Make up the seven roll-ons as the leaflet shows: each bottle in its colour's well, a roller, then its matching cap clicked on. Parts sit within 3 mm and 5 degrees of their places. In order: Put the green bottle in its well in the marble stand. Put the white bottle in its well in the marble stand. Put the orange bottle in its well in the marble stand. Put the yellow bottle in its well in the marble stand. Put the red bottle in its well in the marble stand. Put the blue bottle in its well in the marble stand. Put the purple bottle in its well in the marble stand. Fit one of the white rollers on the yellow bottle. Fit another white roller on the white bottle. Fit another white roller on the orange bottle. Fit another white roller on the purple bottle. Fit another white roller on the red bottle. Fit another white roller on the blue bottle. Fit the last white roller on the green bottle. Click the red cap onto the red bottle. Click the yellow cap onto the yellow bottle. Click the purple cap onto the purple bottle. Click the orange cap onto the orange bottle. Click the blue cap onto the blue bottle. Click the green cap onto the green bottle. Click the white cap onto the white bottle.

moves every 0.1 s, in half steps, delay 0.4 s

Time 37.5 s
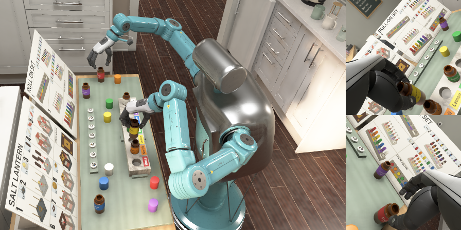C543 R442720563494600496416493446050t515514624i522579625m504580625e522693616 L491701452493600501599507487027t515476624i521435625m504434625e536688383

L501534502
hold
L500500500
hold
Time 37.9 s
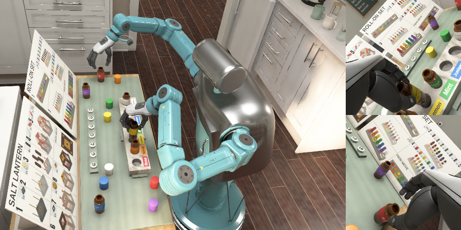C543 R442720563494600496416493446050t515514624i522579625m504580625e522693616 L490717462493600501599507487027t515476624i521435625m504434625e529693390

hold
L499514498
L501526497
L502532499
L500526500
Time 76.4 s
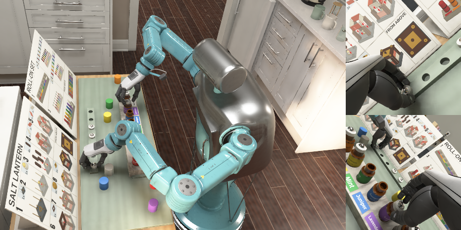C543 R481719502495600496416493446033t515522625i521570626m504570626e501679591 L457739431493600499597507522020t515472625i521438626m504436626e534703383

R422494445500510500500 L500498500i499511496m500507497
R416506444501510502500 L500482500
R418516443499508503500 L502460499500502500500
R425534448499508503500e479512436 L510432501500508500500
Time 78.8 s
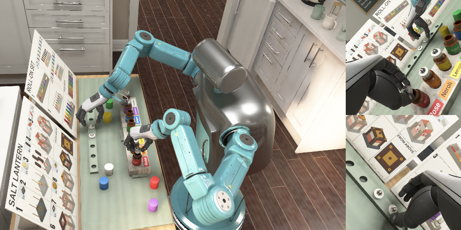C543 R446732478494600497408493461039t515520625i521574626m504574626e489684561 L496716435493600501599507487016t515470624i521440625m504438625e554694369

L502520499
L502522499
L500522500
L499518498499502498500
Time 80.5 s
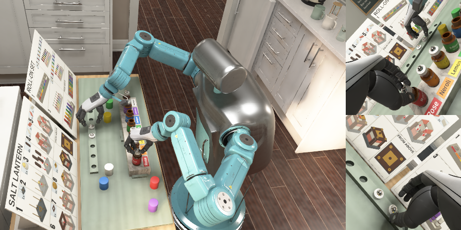C543 R446732478494600497408493461038t515520625i521573626m504573626e489685561 L496718435493600501599507487015t516469624i522440625m503438625e555695368

Rt500500499i500493500m500494500 Lt500509500i500489500m500491500
Rt500502499i500498499m500498499 L499496498t500514500i499484499m500487499
Rt500508498i499494498m500497498 L503476494500502500500i499486500m501488500
Rt501516496i499492496m500497497 L513454486500508500500i499492500
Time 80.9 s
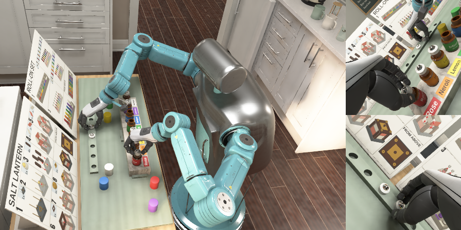C543 R446739478494600497408493461021t515528625i521564626m504565626e488688561 L496719435493600501599507487020t516471624i523438626m503436626e555695368

Rt501519495i499489496m501495498 L536454466500522500500
Rt501517495 L556468444500534500500m500499500
Rt500515496i499488496 L565496432500538500500
R500498500 L563524433500540500500
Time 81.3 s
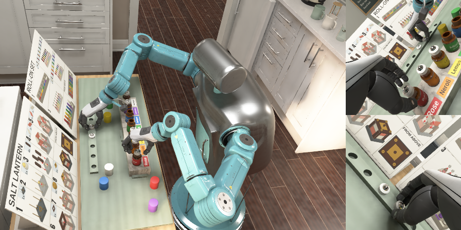C543 R446739478494600497408493461019t516528624i521562626m504562626e488688561 L496717434493600501599507486044t516483624i522424625m503424625e555694368

R500482500m500493497e503484498 L550558450501540497500
R503460501 L533580465501538497500
R509434504500496500500 L517580481500530500500
R520416507500492500500t500513496i500491497m500495498 L507564492500520500500
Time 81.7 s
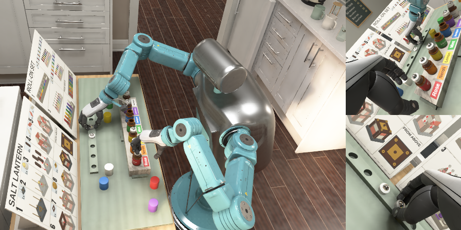C543 R446738478494600497408493461017t516531624i521563626m504563626e488688561 L506711424493600502594508466049t516486624i522421625m504421626e571696362

R543414512500490500500t500511497i500493498m500496499 L502536499
R567426518500490500500e522456531
R587450525500490500500i500492498e522464540
R600472527502488499500t500513496i500491497m501494498e522472543
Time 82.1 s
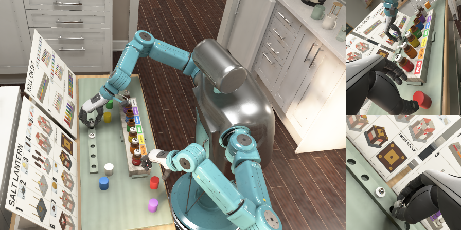C543 R447731478494600497409493460016t516530624i521561625m504562625e489684562 L514725416494600505582508443050t516486624i522421625m504421626e591702360

R602494528501488497500t500515496i500490497 L500502500
R600496527501490497500t500515495i499490496m501494497
R584502524502492499500
R559508515
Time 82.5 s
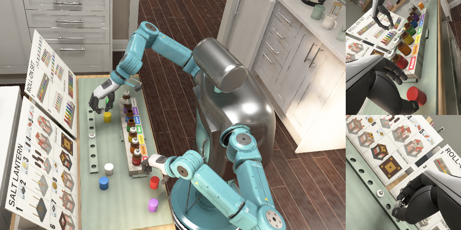C543 R460715482493600496412492453017t516530624i521561626m504562626e493675568 L514729416494600505579507439050t516486624i522421625m504421626e593702360

R530508509
R511504503499498498500t501514496i499493498m500495498
Rt501511497i500494499m500496499
R499500498
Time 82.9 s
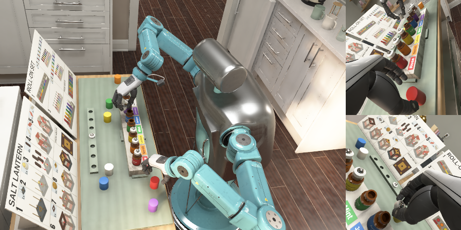C543 R480714487494600496416493447016t515530624i521560625m504562625e497673576 L515729416495600505579507440050t516486624i522421625m504421626e593703360

Ri500493498
R502502499t501514496i499491497m500494498
R502506499
R501510497t501515496i499491497m500493498
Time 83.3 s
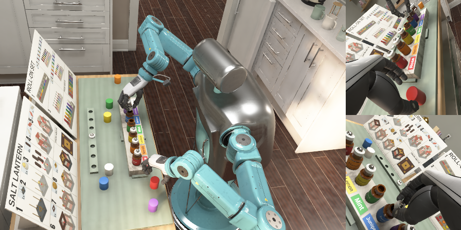C543 R484715489494600496417493445017t515530624i521561625m504562625e497673577 L514729416495600505579507440050t516486624i522421625m504421626e592703360

R501516497
R500522500
R501524502e499504498
R500520500
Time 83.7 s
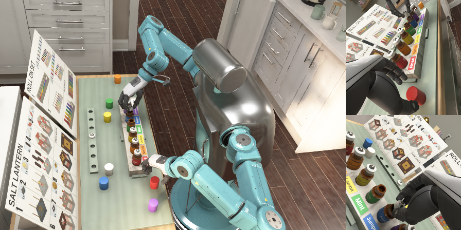C543 R484716488494600496417493445016t515530624i521560626m504562626e497673577 L514729416495600505579507440050t516486624i522421625m504421626e592703360

R500522500t502518494i499490496m501494497
R498524501t502520494i499488496m501493497
Rt502522493i499488496m501492497
R498510501i499487496
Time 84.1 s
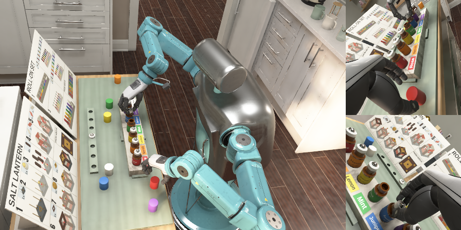C543 R484719488494600496417493445016t515530624i521560625m504562626e496674577 L514729416495600505579507440050t516486624i522421625m504421626e592703360

R498494501i499487495
R500488500m500492497
R500490500
Rt501515496i500491497m500494498
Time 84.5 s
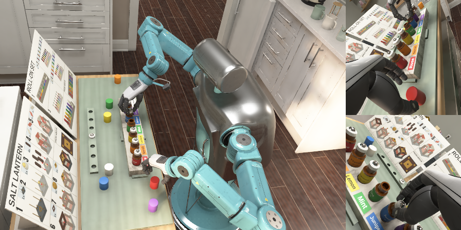C543 R484720488493600495417492445015t515530624i521560625m504562625e496675577 L515729416494600505579507440050t516486624i522421625m504421626e592703360

hold
hold
R500504500t501508498i499496499m500497499
R500508500t500501500i499500500m500499500
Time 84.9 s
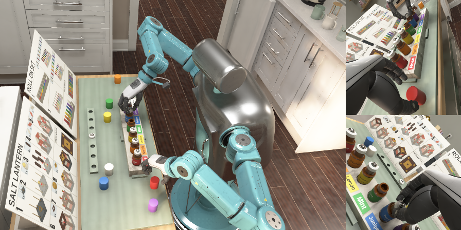C543 R484718488494600496417493445015t515530624i521560625m504562626e496674576 L514729416495600505579507440050t516486624i522421625m504421626e592703360

Rt500499500i499501500m500501500
R500502500t500499500i500501500m500502500
Rt500498499i500502499m500503499
Rt500498500i500503500m500503500
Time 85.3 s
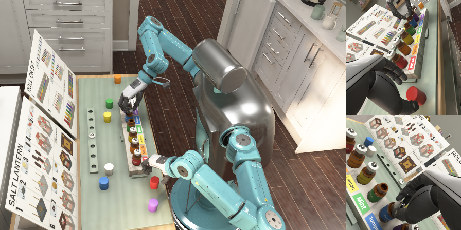C543 R484718488494600496417493445016t515530625i522560625m504562626e496674577 L514729416495600505579507440050t516486624i522421625m504421626e592703360

Rt500492500i500510500m500508500
R500496500t500492500i500511500m500509500
R499478498
R493460495500502500500
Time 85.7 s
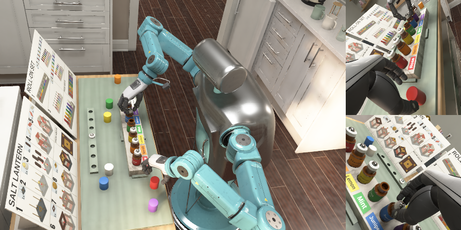C543 R484719488494600496417493445021t515528624i521562625m504565626e496674577 L514729416495600505579507440050t516486624i522421625m504421626e592703360

R471454482500506500500
R447458466500508500500e498480464
R428474453500508500500
R418490447500508500500
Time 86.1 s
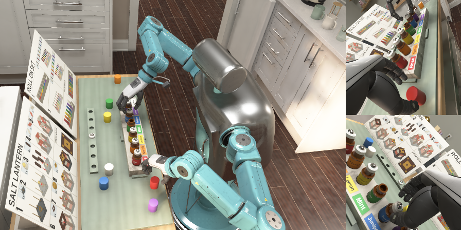C543 R484716488494600496416493445039t515520624i521573625m504573626e497674576 L514729416495600505579507440050t516486624i522421625m504421626e592703360

R415506446500508500500
R415516446501510502500
R424534450499510503500e486520442
R435554456499508503500e487524448
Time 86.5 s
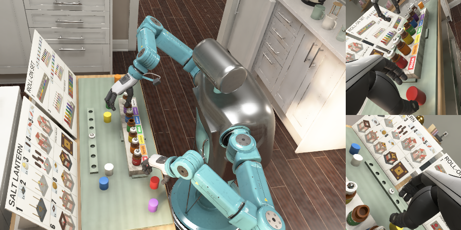C543 R472709480495600497414494450040t515519624i521574625m504574625e496670569 L514729416495600505579507440050t516486624i522421625m504421626e592703360

R450574468499508503500
R465584478498508501500
R483574489498506501500
R494554497498504501500
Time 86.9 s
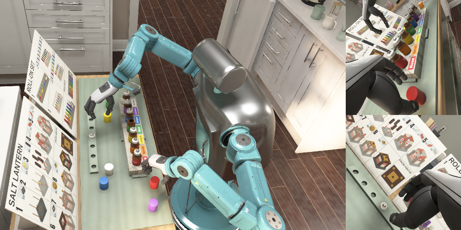C543 R455714470495600497410494456040t515519624i521574625m504574625e492674556 L514729416495600505579507440050t516486624i522421625m504421626e592703360

R499530498
hold
hold
hold
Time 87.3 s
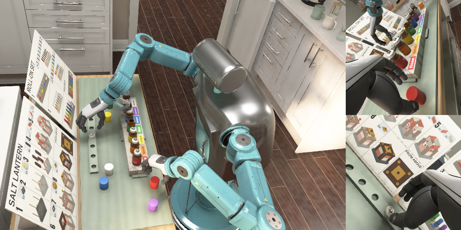C543 R449729466494600497408494460040t515519624i521574625m504574625e489681549 L514729416495600505579507440050t516486624i522421625m504421626e592703360

R498516501t500506500i500496500m500495500
R498530501
R498536501t500506500i500496500m500495500
R501530502t500505500i500496500m500494500e497508499
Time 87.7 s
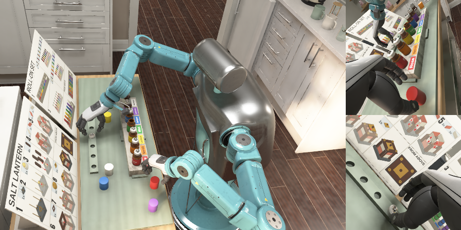C543 R449731466494600497408493461040t515519624i521574625m504574625e489683549 L514729416495600505579507440050t516486624i522421625m504421626e592703360

R501518502t500504500i500496500m500495500
Rt500504500i500496500m500494500
Rt500504500i500496500m500494500
Rt500499500i500496500m500494500
